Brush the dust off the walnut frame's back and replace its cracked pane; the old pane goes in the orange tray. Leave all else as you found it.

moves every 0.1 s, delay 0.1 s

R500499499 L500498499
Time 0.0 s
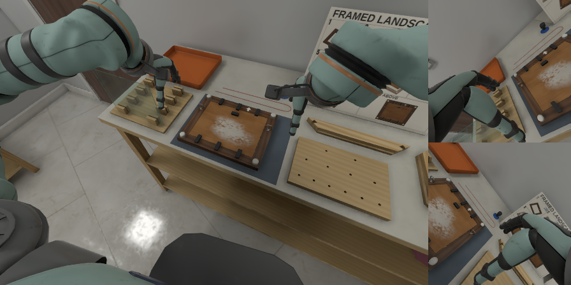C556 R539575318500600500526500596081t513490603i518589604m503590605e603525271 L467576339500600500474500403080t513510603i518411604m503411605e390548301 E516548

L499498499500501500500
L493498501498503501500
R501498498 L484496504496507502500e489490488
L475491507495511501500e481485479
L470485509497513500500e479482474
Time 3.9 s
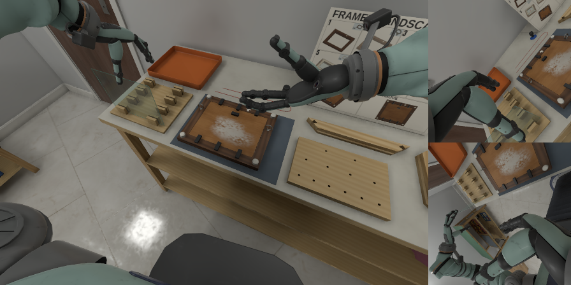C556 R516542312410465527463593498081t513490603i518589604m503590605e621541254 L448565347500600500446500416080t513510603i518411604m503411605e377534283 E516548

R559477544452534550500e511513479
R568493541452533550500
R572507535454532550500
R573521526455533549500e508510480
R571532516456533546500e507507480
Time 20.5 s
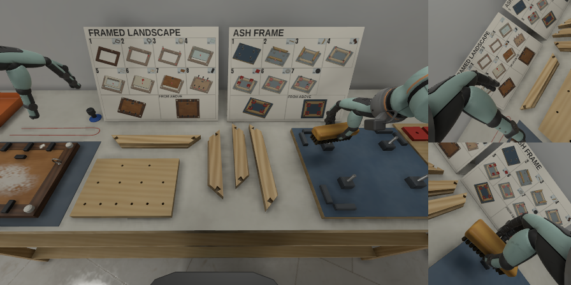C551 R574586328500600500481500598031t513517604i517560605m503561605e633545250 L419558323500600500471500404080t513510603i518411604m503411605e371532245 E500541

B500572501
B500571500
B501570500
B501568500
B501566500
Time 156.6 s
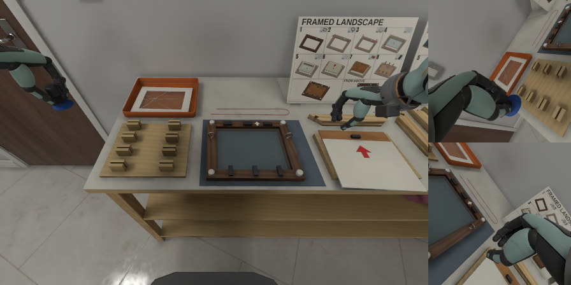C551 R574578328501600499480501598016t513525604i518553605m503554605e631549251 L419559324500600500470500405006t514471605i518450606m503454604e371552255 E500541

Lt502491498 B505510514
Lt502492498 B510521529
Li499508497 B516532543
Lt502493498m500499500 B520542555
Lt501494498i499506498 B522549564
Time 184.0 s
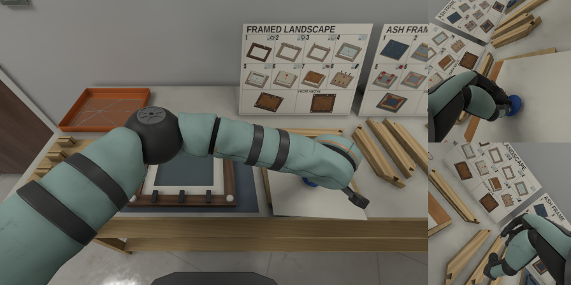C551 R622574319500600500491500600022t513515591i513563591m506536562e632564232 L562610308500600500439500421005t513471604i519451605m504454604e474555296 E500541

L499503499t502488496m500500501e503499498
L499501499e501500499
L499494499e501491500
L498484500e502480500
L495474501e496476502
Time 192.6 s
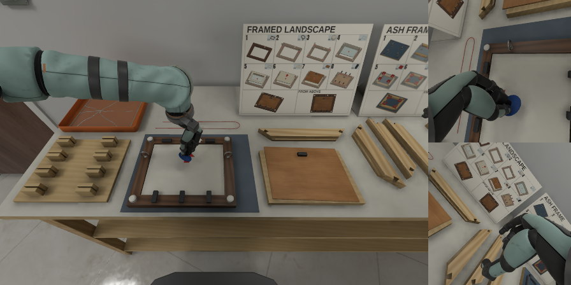C551 R623574319500600500491500600048t514503603i514581604m504545591e632564232 L478605325468586460447448432005t513470604i519451606m503454604e414532299 E500541

Rt499492500i503505500m500531507
Rt499496499m500515500
hold
hold
hold
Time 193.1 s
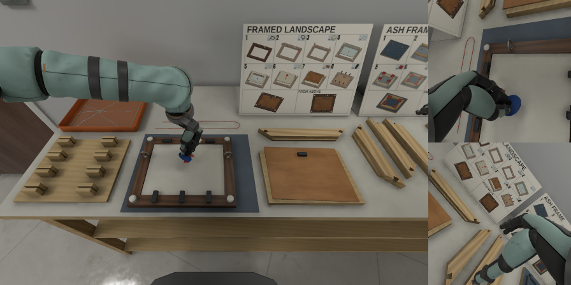C551 R623574319500600500491500600081t513490603i518589604m503589605e632564232 L478605325468586460447448432005t513470604i519451606m503455604e414532299 E500541

Lt503491497i498509496
Li498509497m500499500
Rt500501501m500499500
R494500500t500512502i500494501m500494500 L500493501502498499500t503489497m501500500
R485502501500501500500t500517501i500489501m500488500 L502485505505496497500i500511496m500501500
R473505503500502500500i500488500m500488500 L507479513510493495500t503488497
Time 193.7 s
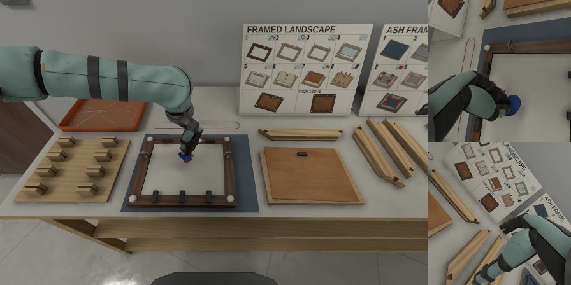C551 R622574319500600500491500600081t513490603i518589604m503588605e632564232 L478605325468586460448449432005t513471604i517450606m503454604e414532298 E500541

R462509505500502500500t500510500i500489500m500488500 L512475523514489493500t503489496
R455511507500503500500t500511500i500488500m500488500e499494513 L518480533514488493500t502490497i499510496
R451512508500503500500t500514500i500488500m500488500e498494518 L524491541512490494500t502493498i499508497m500499500
R450513508500503501500t500512500i500488500m500488500e497494522 L528499545511491494500t502494499i499506498
R450513508500503501500t500503500m500490500e495496527 L529501545512491494500t502495499m500498501
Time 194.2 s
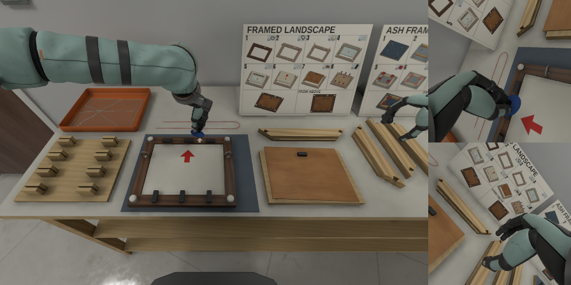C551 R604579323501600499495501600045t513512605i518569605m503569605e632561238 L486595339483595474457469415005t513470605i518451606m503455604e419529299 E500541

R450513508500503501500t500503500i500495500m500495500e491503534 L528501545512491494500t502494498
R449512507500503501500t500501500i500498500m501500500e488510537 L528500544512491494500t501494498i499506498
R451514507500503501500t500506498i500496499m500499499e484517539 L526505542512492495500t501495498i499505498
R454518507500503501500t500501500i500499500m500499500 L522512540510493496500
R465525505t500504499i500497499m500497499 L515521533507495497500t501492498i500507498m500501500
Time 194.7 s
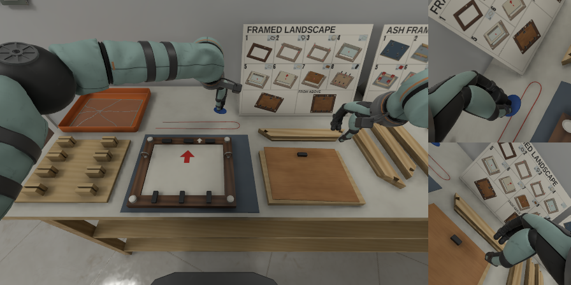C551 R575589328500600498502502600025t513521604i518558605m504559605e626563255 L503597367497600493471492405007t513471605i518450606m503453605e438537304 E500541

R478531503501501500500t500499501i500500501m500499501 L507528524505498498500t502488496i500509497m500502499
R489531500t500503500i500498500m500499500 L502530517t502487496i499510497
R495524498t500498500i500501500 L500528512i499511496m500502499
R498514498t500498500 L499524506
R499505499i500501500 L498518501
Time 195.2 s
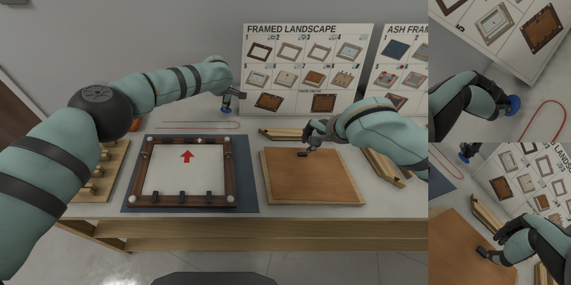C551 R564604329500600498504502600020t513524604i518556605m503557605e621574261 L508611380500600499475499403005t513470604i518450606m503455604e454552302 E500541

R499500499 L498510499
L498503498t502490497i499510497
Lm500499500
Li499509497
Lt502491498
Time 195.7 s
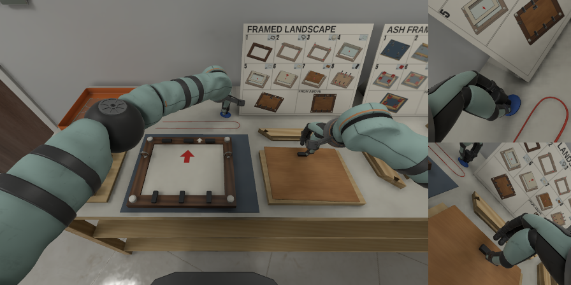C551 R564606329500600498504502600023t513522604i518557605m503557605e621576260 L508617381500600500475500403005t513470604i519450606m503455604e456556302 E500541

Lt502492498i499508497
hold
L499499497t503493498i499507498
Lt503494498i499506498
Lm500499501
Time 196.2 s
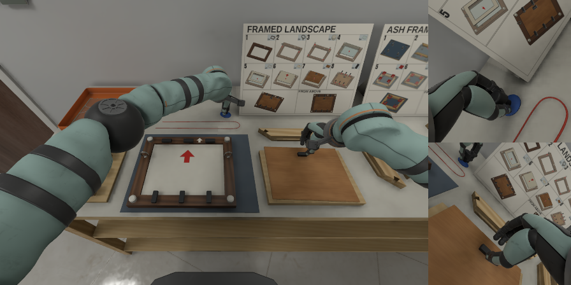C551 R564606329500600498504502600023t513522604i518557605m503557605e621576260 L508617381500600500475500403005t513471605i518450606m503454604e456556302 E500541

Lt502495499
Lt501493498i499507498
Lt501494498i499505498m500501499
Lt500498500i500501500
Lt500501500i500499500m500499500
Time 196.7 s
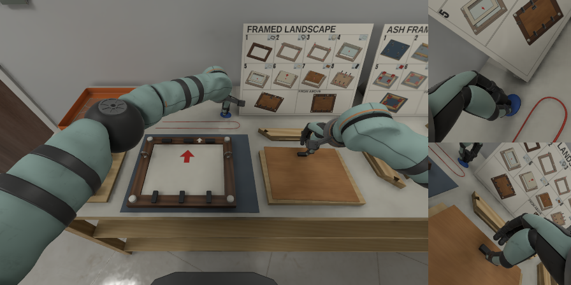C551 R564606329500600498504502600023t513522604i518557605m503557605e621576260 L508617381500600500475500403007t513471605i518450606m503454605e456556302 E500541

Li500499500m500498501
Lt501502500i500498500m500497501
Lt501502500i500497500m500497500
Lt500506500i500494500m500492500
Lt500510499i500490499m500487500
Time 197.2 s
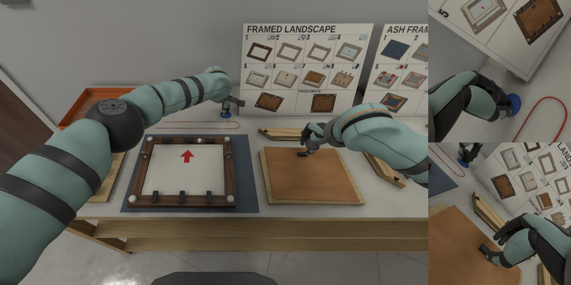C551 R564606329500600498504502600023t513522604i518557605m503557605e621575260 L508617381500600500475500403012t513474605i518447606m503451605e456556302 E500541

Lt499514499i500487499m500483500
Lm500488501
Li500494500
hold
Lm500499500
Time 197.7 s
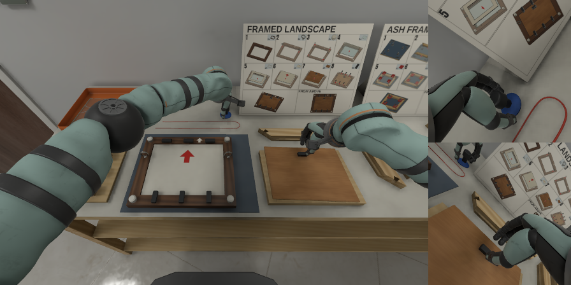C551 R564606329500600498504502600023t513522604i518557605m503557605e621575260 L508617381500600500475500403041t512488604i518434605m503434605e456556302 E500541

hold
L498496498
L498489497
L499480497
L499472498
L499466497e497480501
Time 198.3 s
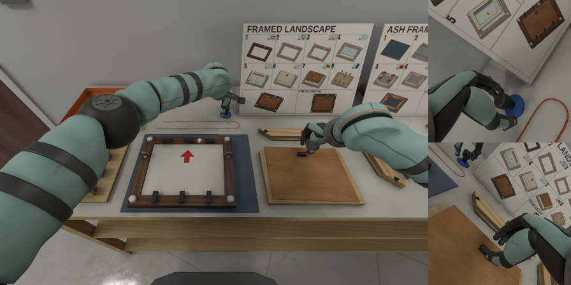C551 R564606329500600498504502600023t513522604i518557605m503557605e621575260 L508613381500600500475500403044t512489604i518432605m503433605e454554302 E500541

L498461494
L498458489
L495456482
L489456476
L475463472
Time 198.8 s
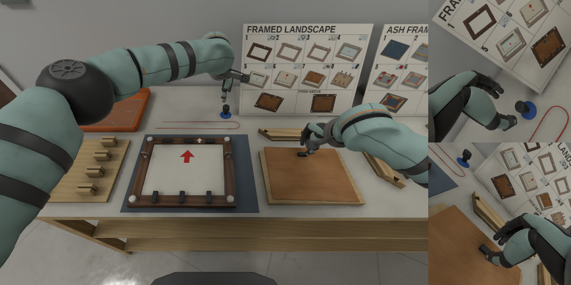C551 R564606329500600498504502600023t513522604i518557605m503557605e620576260 L507593377500600500475500403044t512489604i518432605m503432605e446539303 E500541

R499498499500500500500 L461472471e450472492
L452479471499501500500e446475487
L449483471e444484483
L448484471e447488480
L449484471498501500500e449490475
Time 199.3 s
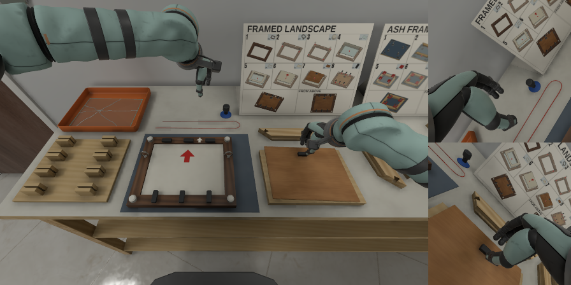C551 R564606329500600498504502600023t513522604i518557605m503557605e621575260 L487578362500600501474501403044t512489604i518432605m503432605e419524298 E500541

L449485471e452490471
L448486472
L448484472499501501500
L449484471
L448485471499501500500
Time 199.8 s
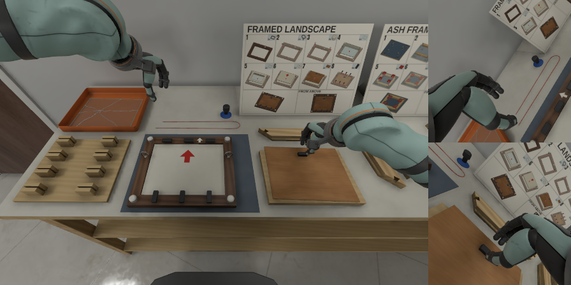C551 R565606330500600498504502600023t513522604i518557605m503557605e621576260 L460570347500600501473501404044t512489604i518432605m503432605e392520280 E500541

L449485472
L449485472
L450485472499501501500
L453485474
L459487478
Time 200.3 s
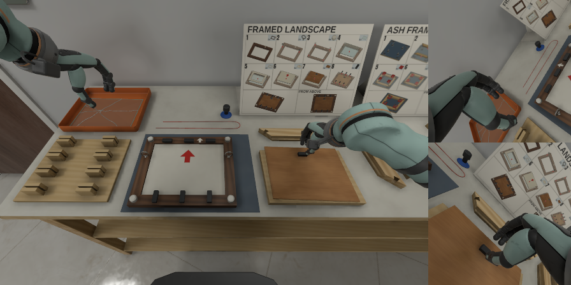C551 R565606330500600498504502600023t513522604i518557605m503557605e621576261 L432562331500600501471501404044t512489604i518432605m503432605e374521255 E500541

L470490483
L480494489
L490497495
L498498498
hold
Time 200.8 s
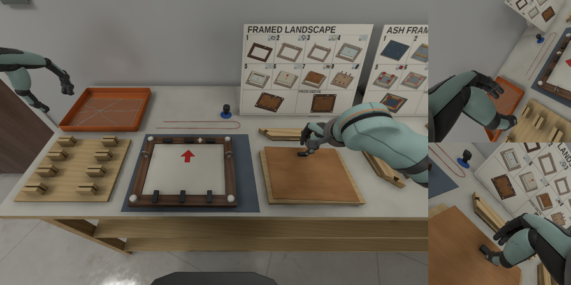C551 R565606330500600498504502600023t513522604i518557605m503557605e621576261 L418559324500600501471501404044t512489604i518432605m503432605e369523241 E500541

L500498499500501500500
hold
L500498499500500500500
R500501499
R501508499
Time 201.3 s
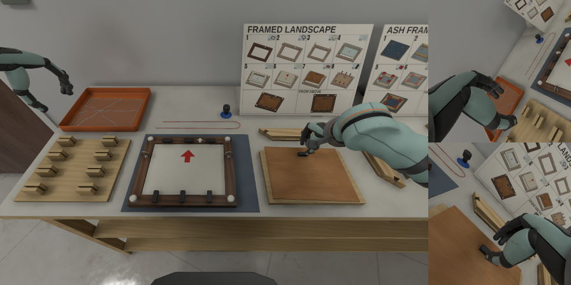C551 R565606330500600498504502600023t513522604i518557605m503557605e621576261 L418558324500600500470500405044t512489604i518432605m503432605e369523241 E500541

R502515498
R502517498
R501514499
R500507499
hold
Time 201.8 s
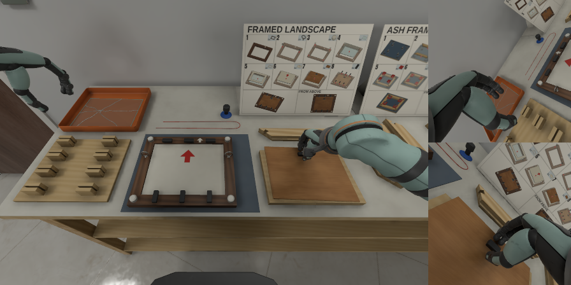C551 R565613330500600498504502600023t513522604i518557605m503557605e620580259 L418558324500600500470500405044t512489604i518432605m503432605e369523241 E500541

hold
hold
R500500499 L501499499
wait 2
Rt500502500i500499500m500498500
Rt500505500i500493500m500496500
Ri500491500m500496500
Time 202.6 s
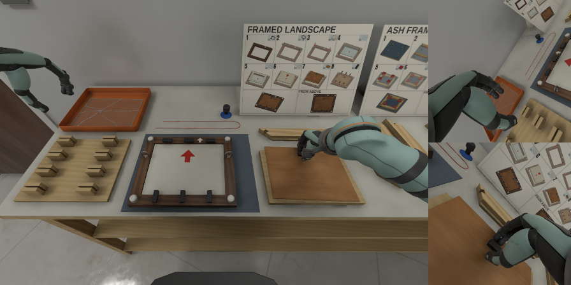C551 R565613330500600499504502600021t513522604i518557605m503556605e620580258 L418559324500600500470500405044t512489604i518432605m503432605e369523241 E500541

Rt500504500i500495500m500496500
Rt500504500i500495500m500496500
Ri500499500m500496500
R500500498t500504500m500501500
Rt501514495i499490496m500496498
Rt503527486i499480490m500490495
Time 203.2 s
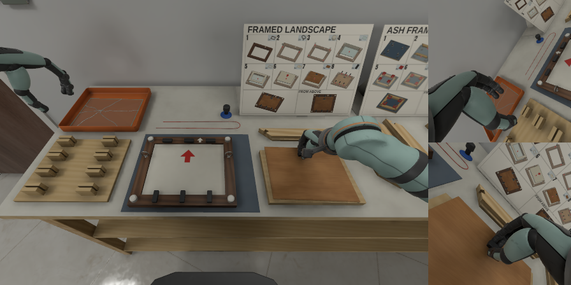C551 R565613330500600498504502600010t513529604i518551606m503551605e621580259 L418559324500600500470500405044t512489604i518432605m503432605e369523241 E500541

Rt505534479i499474486m501486493
Rt505533480i499475487
Rt505534479i499475487
hold
Rt504532481i499476488m499488494
Rt504529483i499478489m499489495
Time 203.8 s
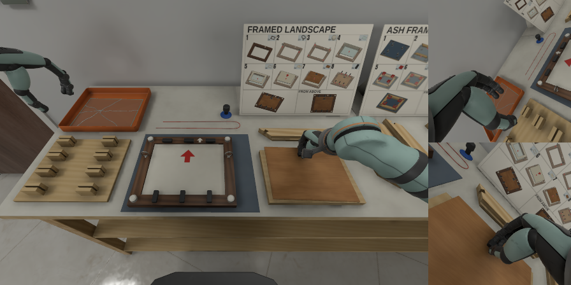C551 R565613330500600498504502600006t513531603i518549605m505550604e620580258 L418558324500600500470500405044t512489604i518432605m503432605e369523241 E500541

Rt504527485i499480490m500490495
Rt504525487i500481491m501491496
R501498499t503524488i500483492m500492496
R501491499
R500482499e500494505
R499475499i500482492e500490507
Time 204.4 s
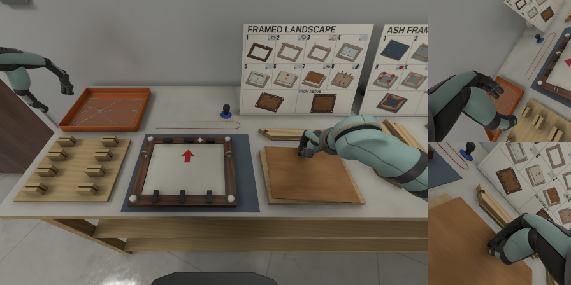C551 R565612330500600498504502600006t513530603i517549605m503550604e621579259 L418558324500600500470500405044t512489604i518432605m503432605e369523241 E500541

R497472500
R484475501t503526487i500481491m501492496
R468481503501499500500t503527486i502479490
R457488505i501479490
R451494505501499500500i497481491m501491496
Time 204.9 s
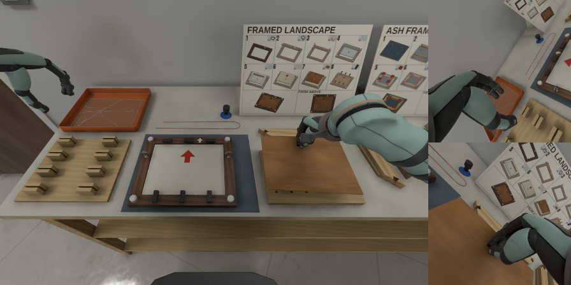C551 R558600331500600499504501600006t513530603i519549605m503550604e617575268 L418559324500600500470500405044t512489604i518432605m503432605e369523241 E500541

R449496506i498482491
R449496505502499500500e460508534
R449496504
R450496505502499501500
R451497505502499501500
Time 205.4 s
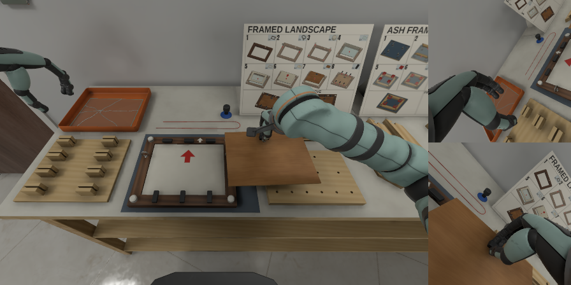C551 R530599334501600501502499600006t512531603i516549605m504550604e597577287 L418559324500600500470500405044t512489604i518432605m503432605e370523241 E500541

R453498504502498501500t505527486i501480490
R457499503
R460500502502499501500
R463501501
R466502500502500501500
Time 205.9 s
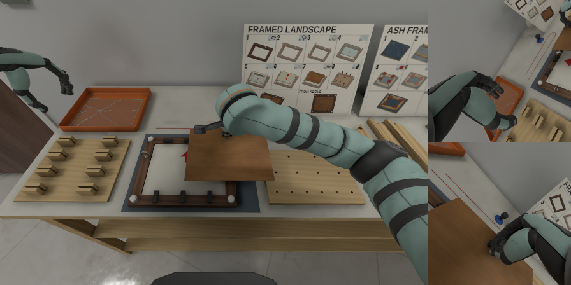C551 R505599337500600504500496600006t513531603i516549605m504549604e575576297 L418559324500600500470500405044t512489604i518432605m503432605e370523240 E500541

R469503499502500500500
R470503499502500500500
R470504500502500501500
R471504500502500501500
R475503499502500501500
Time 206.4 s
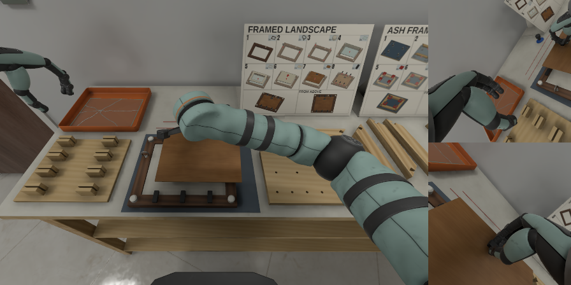C551 R486601338501600507501493600006t513531603i516549605m504549604e558576299 L418559324500600500470500405044t512489604i518432605m503432605e370523241 E500541

R481501499
R490500499
hold
hold
hold
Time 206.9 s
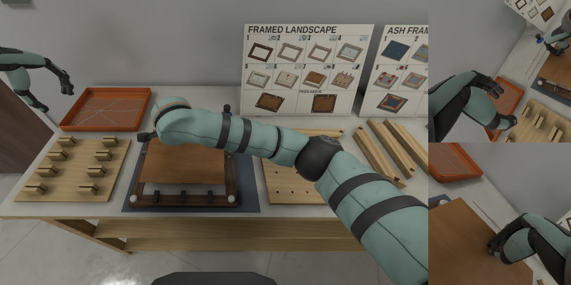C551 R477602338500600509501491600006t513530603i516549605m504549604e550576299 L418559324500600500470500405044t512489604i518432605m503432605e370523241 E500541

hold
hold
R502499499
R503499499
hold
R502498499
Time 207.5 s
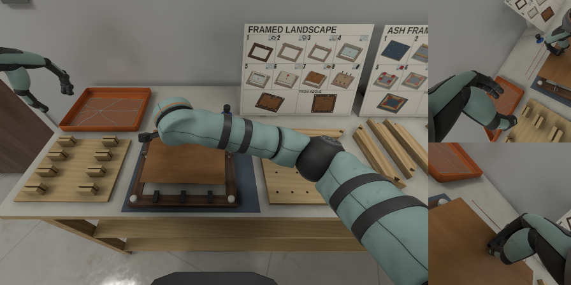C551 R478603338500600509501491600006t513530603i516549605m504549604e551576299 L418559324500600500470500405044t512489604i518432605m503432605e370523241 E500541

Rt503527486
hold
R501499498501499500500
R500504497502495498500
R499508497502492497500
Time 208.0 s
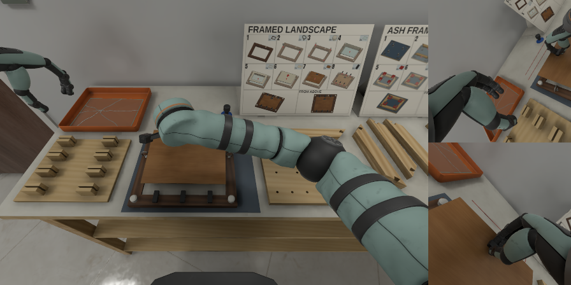C551 R478603338500600510500490600006t513530603i516549605m504549604e551576299 L418559324500600500470500405044t512489604i518432605m503432605e370523241 E500541

R499508497502494498500
R500507498501497500500
hold
R501500499500501500500
R501498499501505500500
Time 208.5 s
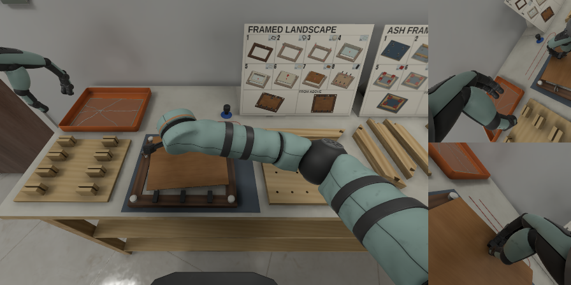C551 R477607337502599513491488599006t513530603i516549605m504549604e553578298 L418559324500600500470500405044t512489604i518432605m503432605e370523241 E500541

R500498499501508500500
R500498498501509500500
R501499498501508500500
R501500499500504501500
R501500499500501502500
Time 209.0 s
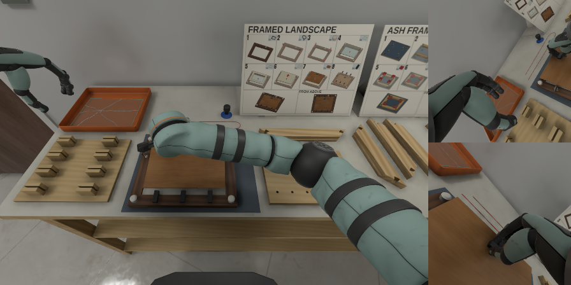C551 R477607337504599514504486599006t512530603i516549605m504550604e549579297 L418559324500600500470500405044t512489604i518432605m503432605e370523241 E500541

R502501498501500503500
R502501497501499503500
R502500497501499503500
R501500498
R501499498500498501500
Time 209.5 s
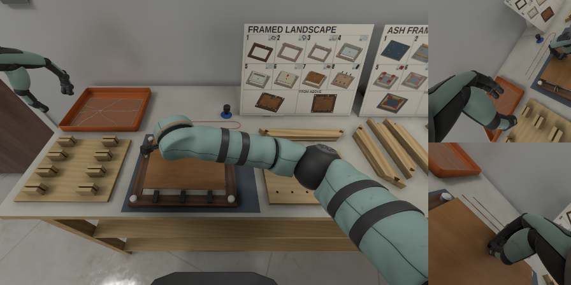C551 R477609337499599515505485599006t512531603i516549605m504550604e551581297 L418559324500600500470500405044t512489604i518432605m503432605e370523241 E500541

R501499499500497500500
hold
hold
R501498496500499501500
R501498493499498501500
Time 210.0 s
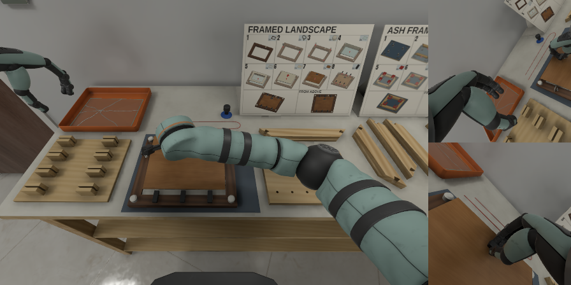C551 R477609337498599515502485599006t512531603i516549605m504550604e552581297 L418559324500600500470500405044t512489604i518432605m503432605e370523241 E500541

R501499493499498500500
R501500493499498500500
R501500494498499500500
R501500495498500500500
R501500496498500500500
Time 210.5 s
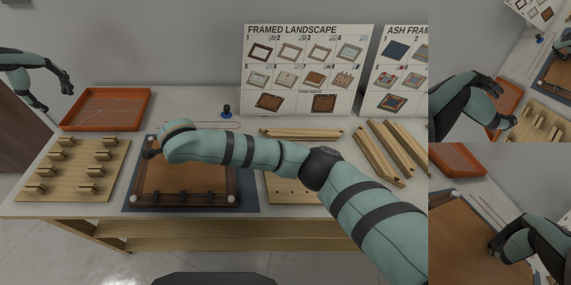C551 R477610334497599512499488599006t512531603i516549605m504549604e553582297 L418559324500600500470500405044t512489604i518432605m503432605e370523241 E500541

R501500497498500500500
R501499496
R501499495499500500500
R500500497498500500500
R500502498496500500500i500479490m499490495
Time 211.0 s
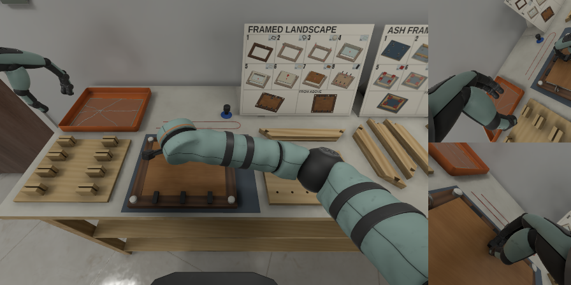C551 R477611332497600509499491600006t512531603i516549605m504550604e553583296 L418559324500600500470500405044t512489604i518432605m503432605e370523240 E500541

R501502499496500500500
R501503500496500501500i499480491m500491496
R501503501495500501500i498483492m501493497
R501502501495500500500t503526487i497485493
Rt502525488i495488495
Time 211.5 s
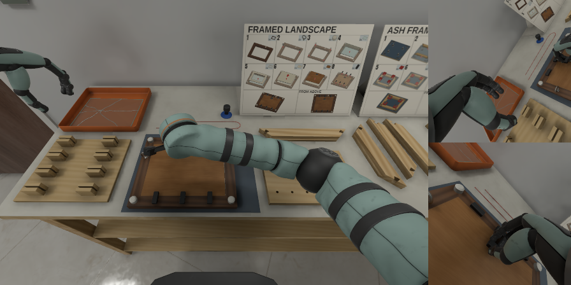C551 R477613333497600501499499600006t514530603i522548605m503549604e552583296 L418559324500600500470500405044t512489604i518432605m503432605e370523240 E500541

R500499499t502524488i494489495
Rt503523489i497485494
Ri498483493
Rt503519492i499487494m500494497
R502499498t501507498i500495498m500498499
Rt500499500i501501500m500501500
R501499498i500502500m500501500
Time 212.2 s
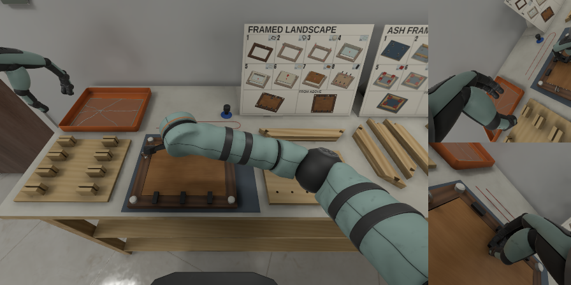C551 R477613333497600499499501600007t512530603i518549605m502550604e552583296 L418559324500600500470500405044t512489604i518432605m503432605e370523241 E500541

R501498498t500499500i500502500m500502500
R501491498t500498500i500502500m500502500
R499483500i500502500m500502500
R490481505
R479485511501500499500t501498500m501500500
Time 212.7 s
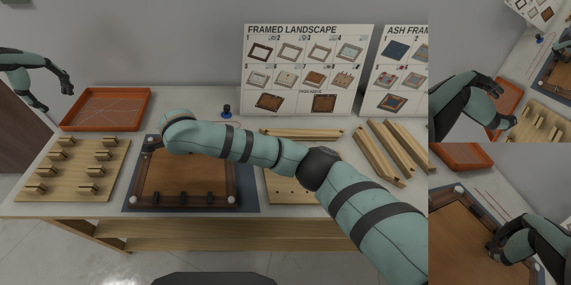C551 R477611333497600499499501600013t512528604i518553605m502553605e551581297 L418559324500600500470500405044t512489604i518432605m503432605e370523241 E500541

R470491516501500498500
R467497517501500498500i499500500m501500500
R473499514t500499501
R482499510
R492498505
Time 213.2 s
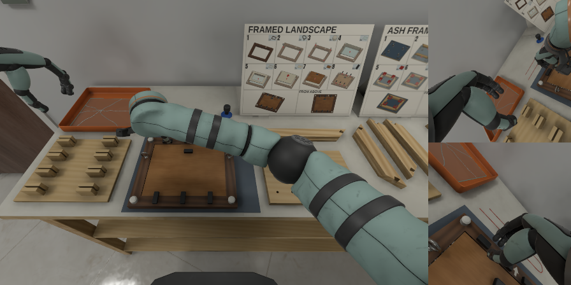C551 R464607340500600499499501600016t513526604i518554605m503553605e535573296 L418559324500600500470500405044t512489604i518432605m503432605e370523241 E500541

R499498500501500500500
hold
hold
R501505499t500498500i500502500m500502501
R501511499501501501500
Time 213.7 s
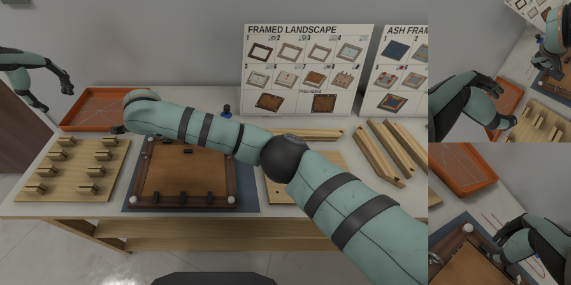C551 R460607342500600500500500600016t513525605i517554605m504554605e532572296 L418559324500600500470500405044t512489604i518432605m503432605e370523241 E500541

R501512499
R501511499m500501500
R501506499
R501501499
hold
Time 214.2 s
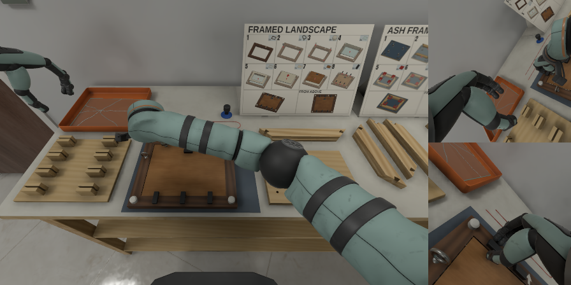C551 R460613342500600501500499600020t512523605i518556605m504556605e532575295 L418559324500600500470500405044t512489604i518432605m503432605e370523241 E500541

hold
Rt500505500i500495500m500495500
hold
Rt500505500i500495500m500495500
Rt501505499i500497499m500498499
Rt502519493i500489496m500494497
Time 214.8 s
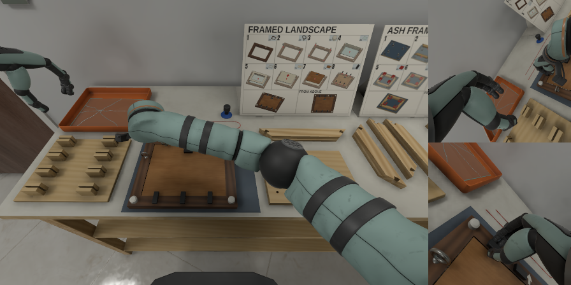C551 R460613342500600501500499600011t513527605i518551605m504551605e532575295 L418559324500600500470500405044t512489604i518432605m503432605e370523241 E500541

Rt504530485i499481491m500490495
Rt504530485i499481491
Rt503528486m501490496
R502498499500489500500t503526487i499482492e509496505
R502498499500470500500t503525488m501492496
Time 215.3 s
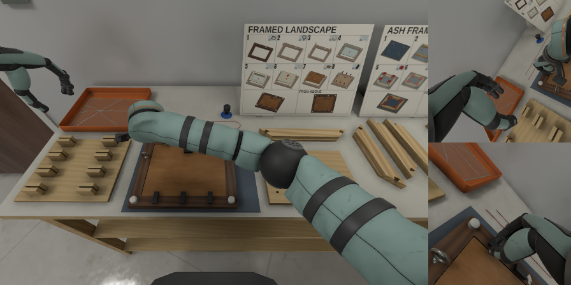C551 R460613342500600501498499600007t513530604i515550605m503549605e532575295 L418559324500600500470500405044t512489604i518432605m503432605e370523241 E500541

R502498499499458500500t502522490i502485494m500493497
R502499498499454500500t501520491i502486494m500494497
R502499498500452501500t500519492i502486495m500495498
R502498499500452501500t500517493i501488496
R502498500499453501500
